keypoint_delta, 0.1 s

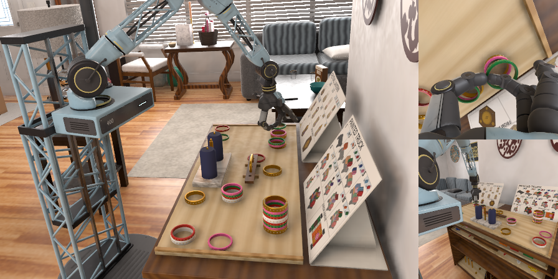R 241 658 1600, 10 99 7, 81 -13 58, 0, tips 0 -14 158, 30 101 173, 0 7 161, -30 109 169. Base. Camera 723, -3 40 92, 100 7 0

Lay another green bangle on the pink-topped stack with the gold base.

R499500500501500500501500500t500506496i500495503m500491494r500495503
